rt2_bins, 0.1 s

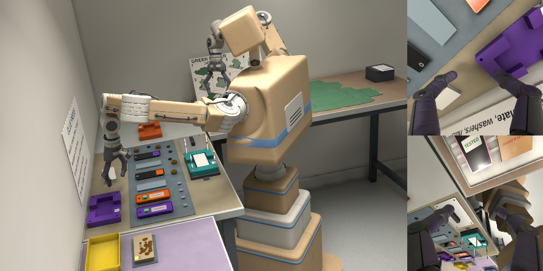R 372 -286 185, -6 23 -97, -97 -24 0, 68, tips 0 -43 146, 0 42 147. L 451 414 71, 15 -1 -99, -1 100 -1, 59, tips 0 38 146, 0 -38 147. Base. Camera -634 1449 810, 50 -77 -39, -86 -49 -12

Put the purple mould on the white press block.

0 128 128 128 128 128 128 116 128 128 128 128 128 128 135 137 126 127 129 159 134 128 128 128 128 128 128 128 128 128
